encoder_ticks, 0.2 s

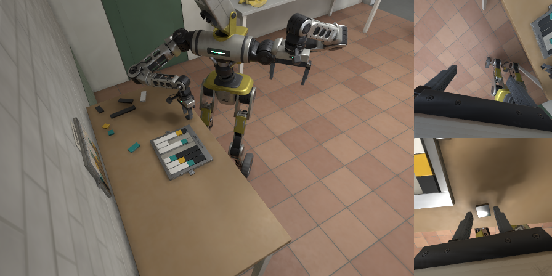R joints 58 43 -79 134 66 -97 120, 280 -126 30, -1 0 -100, -55 -84 0, 46. L joints 170 67 -132 107 -54 115 -143, 301 349 377, 0 0 -100, 0 -100 0, 110. Torso joints 414. Base. Camera 1160 377 975, -60 -27 -75, -36 93 -5
2709,2541,1151,3573,2800,941,3414,46,3978,2809,551,3261,1431,3356,421,110,414,0,0,2048

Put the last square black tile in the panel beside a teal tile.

2695,2542,1141,3565,2778,954,3406,46,3978,2809,551,3261,1431,3356,422,110,414,0,0,2048
